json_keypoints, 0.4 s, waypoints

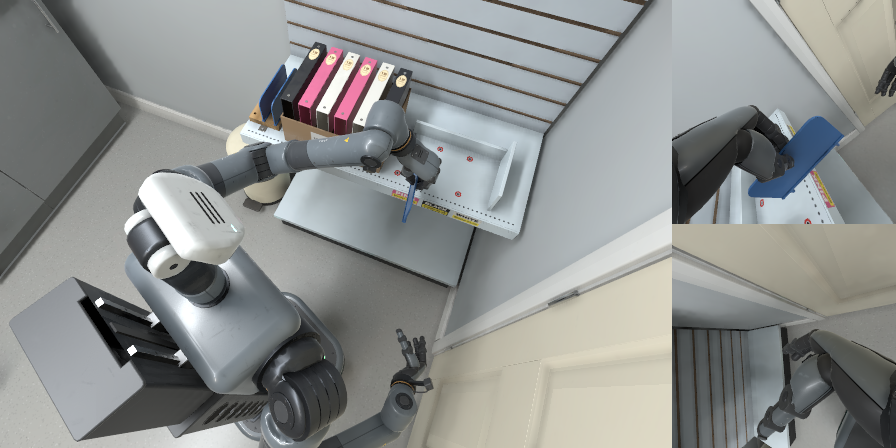R 351 -281 608, 60 78 -17, 38 -47 -80, 96, tips 17 -13 122, 29 106 123, 6 107 125, -18 107 121. L 566 -31 924, 15 7 -99, -40 92 1, 0, tips 17 -39 123, 24 -53 124, 6 -51 124, -13 -50 120. Base. Camera 89 -254 1752, 28 30 -91, 73 -68 0
{"right": {"points": [278.6, -374.8, 628.6, 328.4, -253.8, 654.3, 372.9, -308.1, 561.9], "thumb": [16.9, -12.7, 121.9], "index": [29.1, 106.0, 123.5], "middle": [5.6, 107.0, 124.6], "ring": [-18.0, 106.8, 121.1]}, "left": {"points": [548.7, -39.8, 1042.6, 562.4, -21.7, 924.4, 570.4, -40.1, 924.2], "thumb": [17.2, -38.5, 122.6], "index": [24.1, -53.5, 124.0], "middle": [5.6, -51.3, 124.3], "ring": [-12.8, -50.0, 120.4]}, "base": [0.0, 0.0, 0.000]}

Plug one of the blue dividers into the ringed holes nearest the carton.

{"right": {"points": [278.9, -374.6, 628.7, 328.7, -253.6, 654.3, 373.1, -308.0, 561.9]}, "left": {"points": [680.5, 52.2, 1031.0, 691.0, 77.5, 913.7, 696.7, 58.5, 911.8], "thumb": [21.3, -69.7, 106.6], "index": [22.1, -34.8, 114.3], "middle": [5.6, -37.5, 116.3], "ring": [-12.9, -47.6, 119.4]}}
